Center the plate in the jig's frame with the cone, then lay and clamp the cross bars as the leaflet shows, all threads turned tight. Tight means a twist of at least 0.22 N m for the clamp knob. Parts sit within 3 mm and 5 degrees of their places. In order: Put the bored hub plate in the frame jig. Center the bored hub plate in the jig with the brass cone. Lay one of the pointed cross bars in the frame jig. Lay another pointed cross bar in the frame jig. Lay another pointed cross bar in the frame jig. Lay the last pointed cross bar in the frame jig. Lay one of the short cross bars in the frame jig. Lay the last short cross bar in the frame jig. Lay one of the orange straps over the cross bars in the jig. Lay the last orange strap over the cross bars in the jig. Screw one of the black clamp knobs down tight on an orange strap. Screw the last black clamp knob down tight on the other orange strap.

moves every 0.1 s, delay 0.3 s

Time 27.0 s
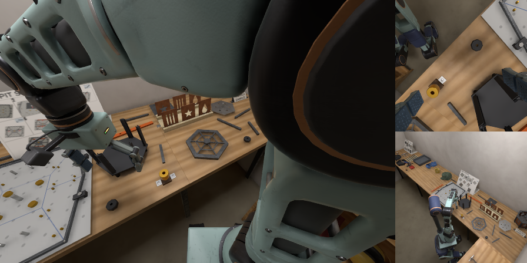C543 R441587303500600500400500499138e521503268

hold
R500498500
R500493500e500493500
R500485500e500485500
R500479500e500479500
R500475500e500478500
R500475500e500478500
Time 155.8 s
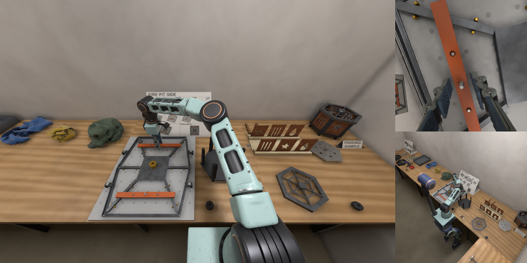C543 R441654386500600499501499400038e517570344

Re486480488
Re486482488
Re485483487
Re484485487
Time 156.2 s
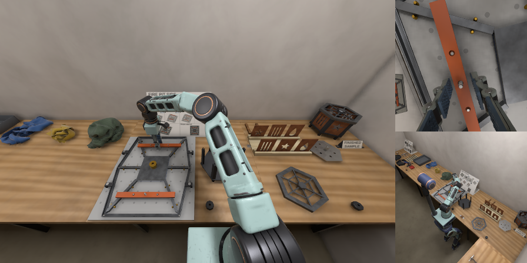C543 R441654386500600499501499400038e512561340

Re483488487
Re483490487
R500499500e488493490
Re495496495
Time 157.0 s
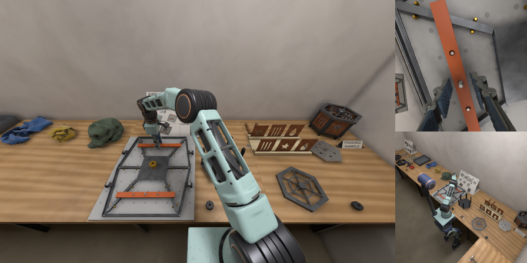C543 R441654386500600499501499400038e500550330

R500460500
R502444499
R507442497499501499500
R521446493499502499500
R536457487500503500500
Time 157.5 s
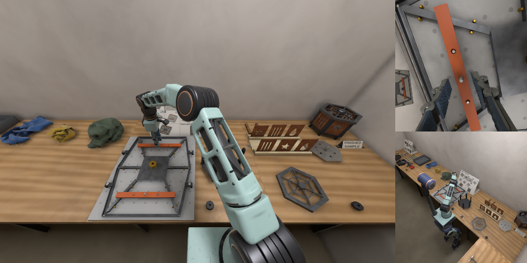C543 R442649386499600499501500400042e502546328

R550469483500505500500
R555482480499505500500
R557489480499505499500
R559489479499506499500
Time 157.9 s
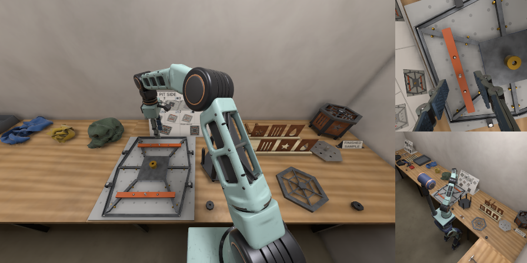C543 R450623383499600500499500400052e510532321

R558488478499506500500
R558489479499505500500
R558489479499505499500
R558489479499506499500
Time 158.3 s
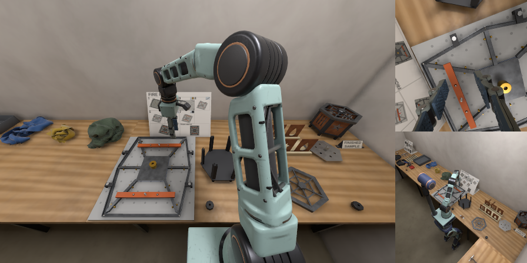C543 R474617375499600500490500400052e525517308

R557489479499506499500
R557488480499505499500
R558488480499505499500
R559488479499505499500
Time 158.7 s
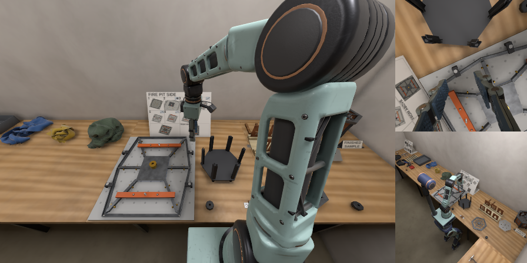C543 R497612367499600500483500401052e535508291

R559489479499506499500
R558489479499506499500
R559489479500505499500
R559490479500505499500
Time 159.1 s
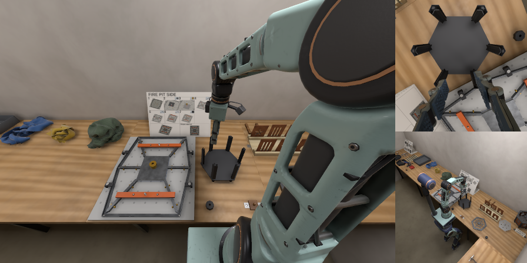C543 R525606357499600500474499403052e537503276

R559494479499506500500
R559501479499506500500
R557509480499505499500
R556515481500505498500
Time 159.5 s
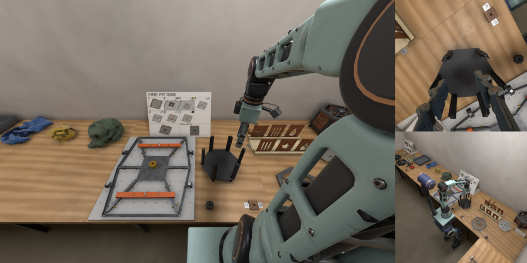C543 R547602349499600500468500405052e537501266

R556520481500506499500
R556521480499506499500
R556521480499506499500
R556521481500505499500
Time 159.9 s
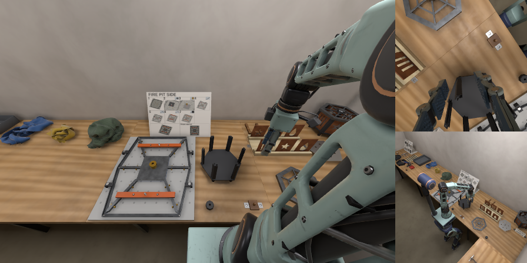C543 R575605339499600500459499409052e540502266

R556522481500505499500
R555521481500505499500
R555522480500506499500
R556521481500506499500
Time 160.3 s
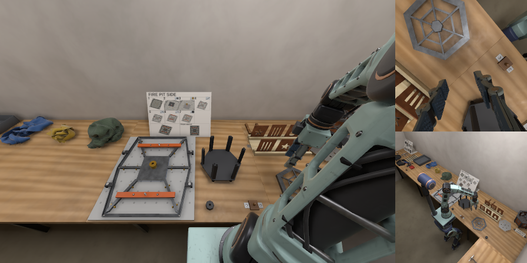C543 R596613331499600499452499412052e548503272

R556521481500506499500
R556521481500505498500e538517508
R556522480500505498500e540519506
R555521481500506499500e539522506
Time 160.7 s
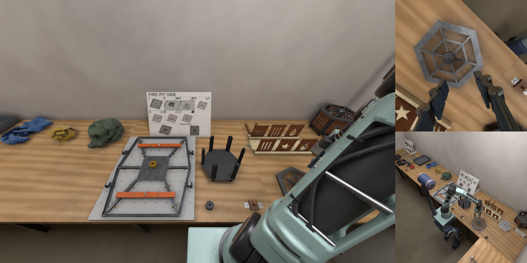C543 R620622323498600499445499417052e562508280

R556521481500506499500e540526506
R556522481501506499500e540529504
R555522480501505499500
R554522481500505499500
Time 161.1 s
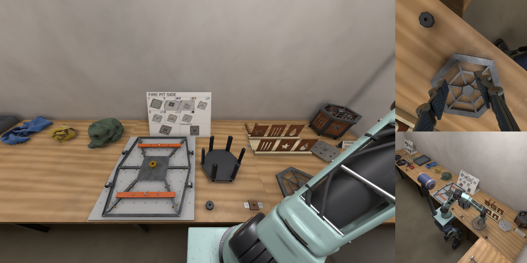C543 R647632313499600499437499422052e579516284

R546523485500504499500
R532522490500503499500
R517514495
R505504500
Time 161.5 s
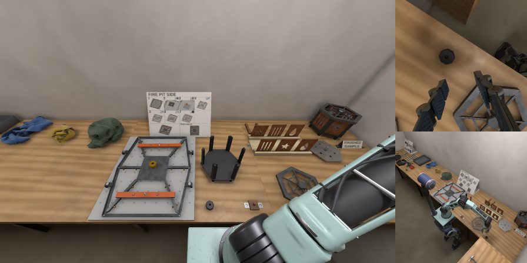C543 R671642304498600499431499427052e597531285

R500499502
hold
hold
hold
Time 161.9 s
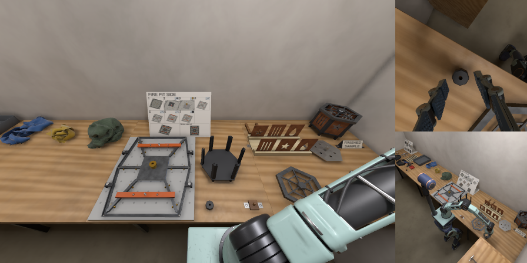C543 R680648301498600499429498429052e604539284

R500511501501499499500
R500522502501498499500
R500526501
R500521501500499499500
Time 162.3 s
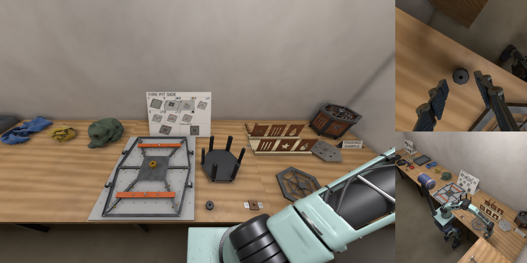C543 R680648301499600499429499429052e604538284

R500512500
hold
hold
hold
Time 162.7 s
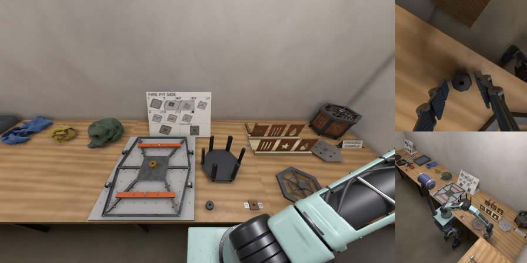C543 R680658302500600500431500428052e606542285

R500500500500500500460
R500500500500500500460
R500500500500500500460
R500500500500500500460
R500500500500500500490
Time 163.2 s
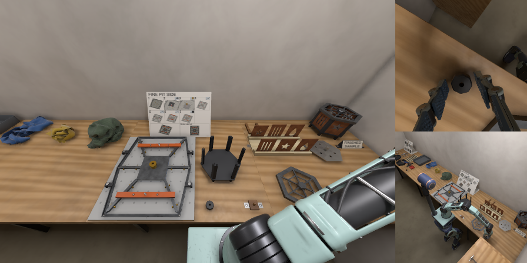C543 R680659302501600500431501428052e607542285

R500500500500500500490
R500500500500500500490
hold
hold
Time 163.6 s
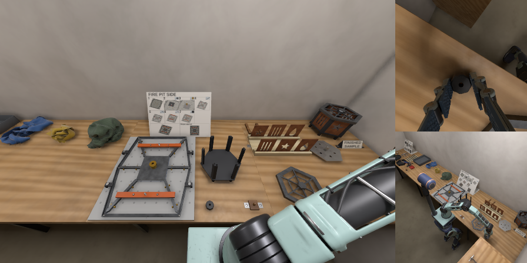C543 R680659302501600500431501428035e607542285

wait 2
R498487500500497500500
R494475501500494500500
R485472504500490500500
R475479507500486501500
R469483508500483501500
R467484508500483500500
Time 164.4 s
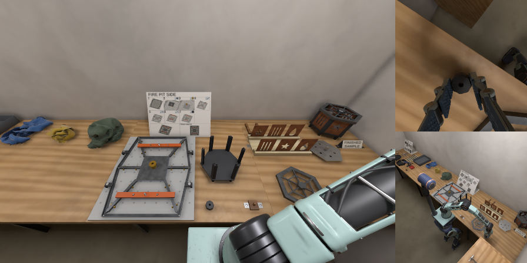C543 R679655302501600500433501426035e604539284

R468485508500484500500
R468486509500483501500
R468487508500483501500
R470490508500484501500
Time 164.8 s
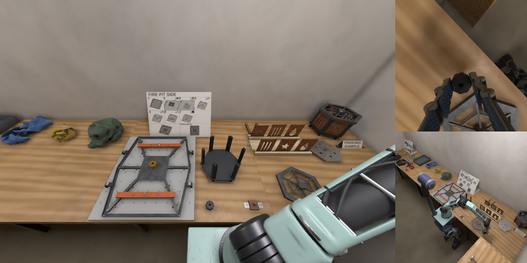C543 R669646305501600501451501413035e595528282

R476495506500486501500
R484501504499488501500
R492502503500493500500
R497501501500498500500
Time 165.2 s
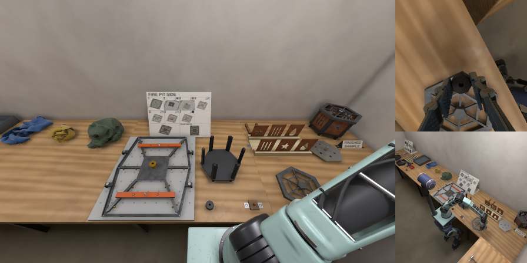C543 R653640309501600501477502403035e586519280

hold
R501500500
hold
R500500500 B499502500
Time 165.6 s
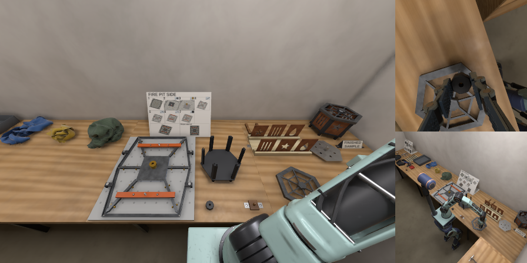C543 R649640310501600501488501401035e584518279

B499505500
B498509500
B497513500
B496517500
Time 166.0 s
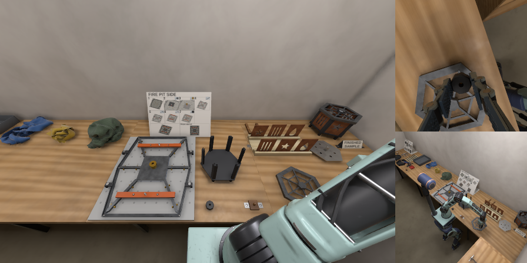C543 R649640310500600501488501401035e584518279

B496520501
B495524501
B495526500
B494529500
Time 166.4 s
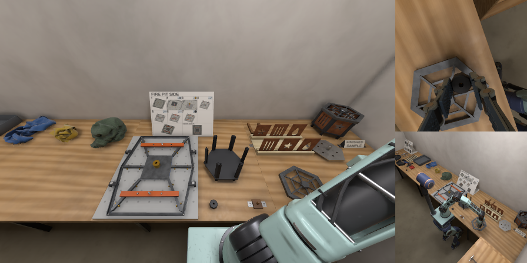C543 R649640310500600501487501401035e583518279

B493531500
B492534501
B492535501
B492537501
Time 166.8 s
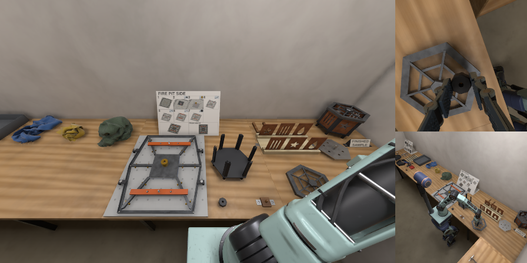C543 R649640310500600501487501401035e584518279

B492537500
B492538500
B492539500
B492539501
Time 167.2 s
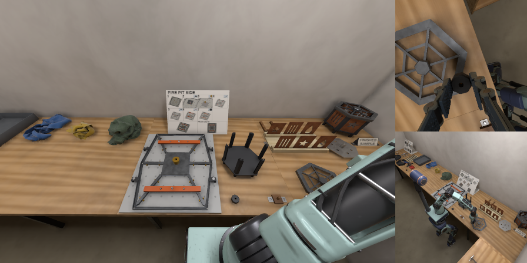C543 R649640310500600501487501401035e584518279

B492539501
B492538501
B492537500
B492535500
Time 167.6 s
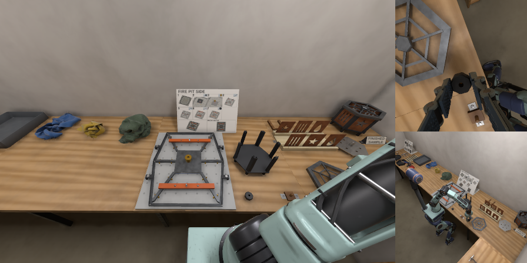C543 R649640310500600501487501401035e582518279

B493533500
B493531501
B494528501
B494527500
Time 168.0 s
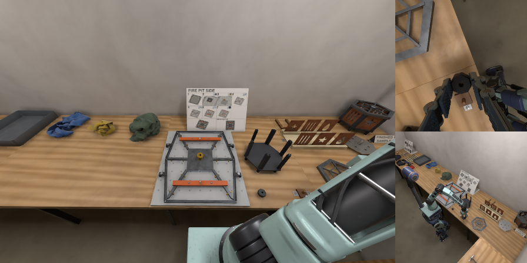C543 R649640310500600501487501401035e584518279

B495523500
B496520500
B497516501
B497513500
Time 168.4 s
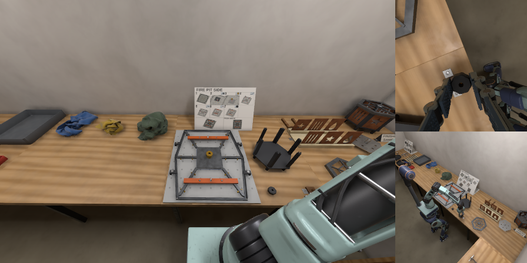C543 R649640310500600501487501401035e584518279

B498509500
B499505500
B500502500
B500504500
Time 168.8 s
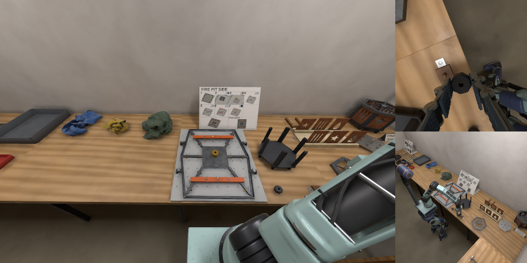C543 R649640310501600501487501401035e584518279

B500508500
B501514500
B501519500
B502523500
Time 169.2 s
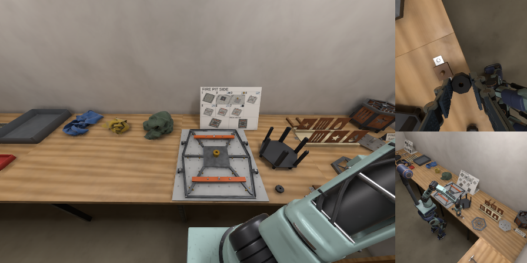C543 R649640310500600501487501401035e584518279

B502527500
B502530499
B502533499
B502535499
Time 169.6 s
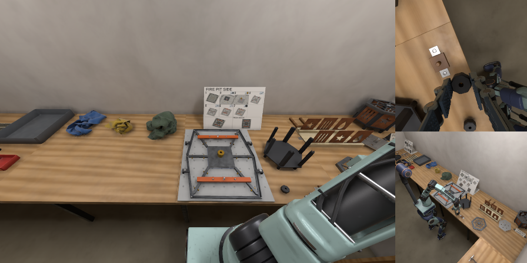C543 R649640310500600501487501401035e584518279

B502537500
B503537500
B503537500
B502535499
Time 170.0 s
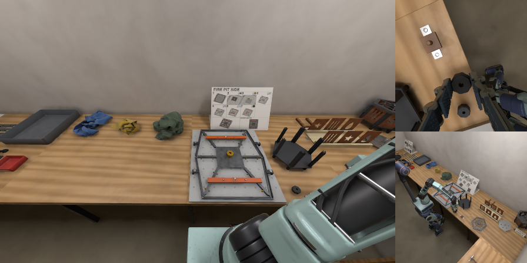C543 R649640310500600501487501401035e584518279

B502533499
B502532500
B502530500
B502526500
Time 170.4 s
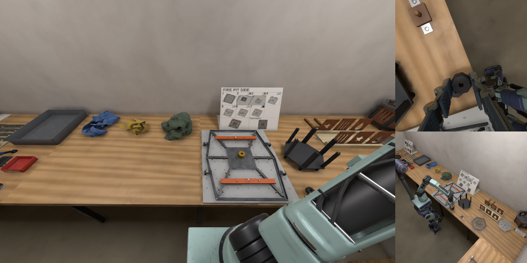C543 R649640310501600501487501401035e584518279

B502522499
B501516500
B501511500
B500506500
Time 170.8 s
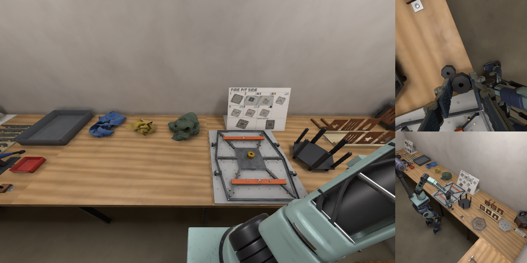C543 R649640310501600501487501401035e584518279

hold
hold
hold
hold
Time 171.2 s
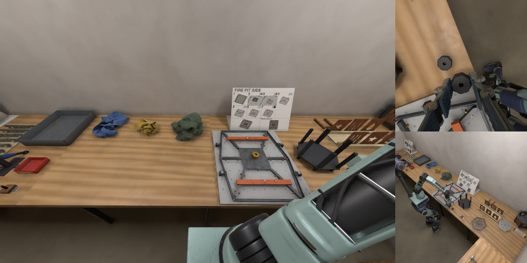C543 R649640310501600501487501401035e584518279

hold
R486500504500492500500
R471500508500484500500
R456500512500476500500
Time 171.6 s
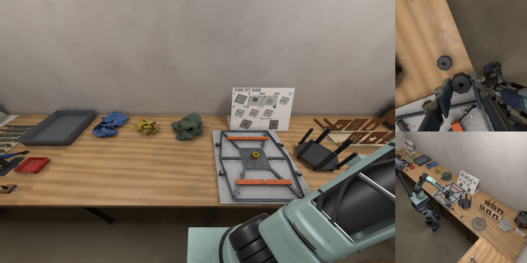C543 R649640310500600501487501401035e584518279

R446500514500470500500
R443501515500468500500
R441500516500467501500
R441500516500467502500
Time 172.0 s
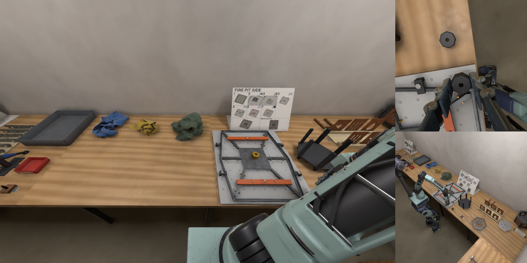C543 R635640314501600501515501401035e578514278

R441501516500467502500e482492491
R441502515500467501500e492494485
R445503514500469501500e501497485
R455506512500471501500e509501490
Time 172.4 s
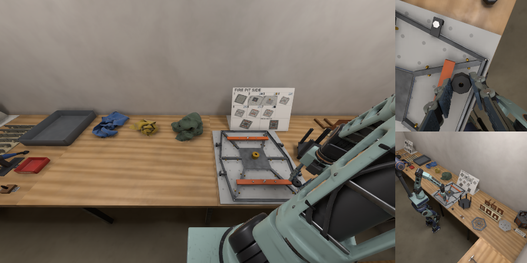C543 R609640320500600501560501420035e566508276

R464510510500475502500e514505495
R481507506500486502500e511504498
hold
hold
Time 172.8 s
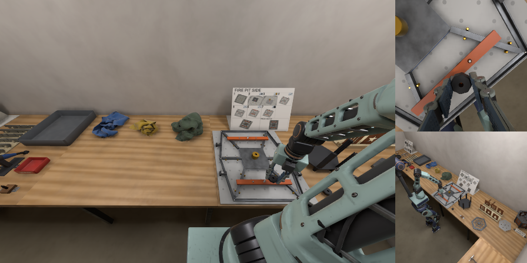C543 R587642326500600500589500455035e565507271

hold
hold
hold
hold
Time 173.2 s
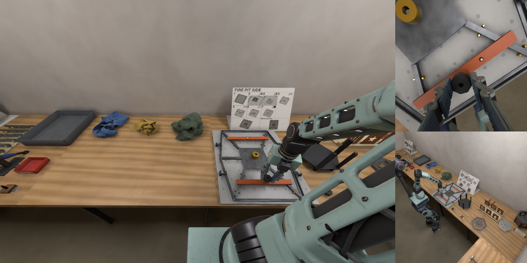C543 R584643327498600500593502463035e568508270

R501501500
hold
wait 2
R499502502501500499500
R499504503e505502500
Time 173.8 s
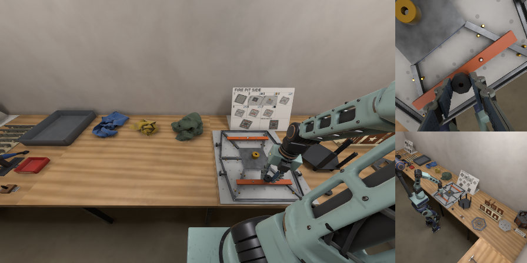C543 R584644327498600500593502462035e568508270

R499505502e508503499
R500504500e508503499
R500503500e506502499
R500503499e506502498
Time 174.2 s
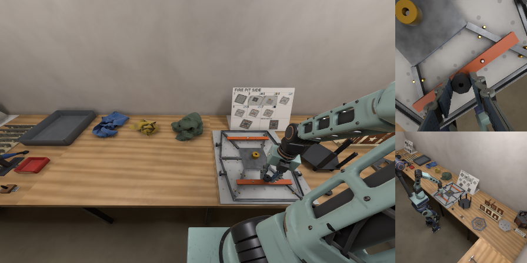C543 R584645328499600501593501462035e569508271

R499504500e507503499
R500504500e507503499
R500503500e505502500
hold
